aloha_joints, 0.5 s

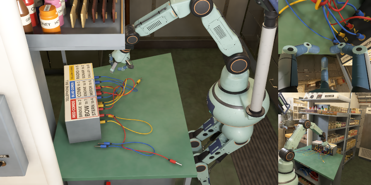R joints 2 23 94 -14 34 2, 593 -53 135, 36 -15 -92, 93 14 34, 28, tips 0 -22 133, 19 11 133, -19 11 133. Torso joints 268. Base. Camera 521 1277 1112, -4 -76 -65, -100 3 2
[0.031, 0.401, 1.635, -0.240, 0.601, 0.029, 0.20, 0.000, -0.022, 0.133, 0.019, 0.011, 0.133, -0.019, 0.011, 0.133, 0.268, 0.000, 0.000, 0.000]

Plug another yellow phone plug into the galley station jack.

[0.033, 0.449, 1.646, -0.345, 0.826, 0.883, 0.20, 0.000, -0.023, 0.133, 0.019, 0.012, 0.133, -0.019, 0.012, 0.133, 0.268, 0.000, 0.000, 0.000]
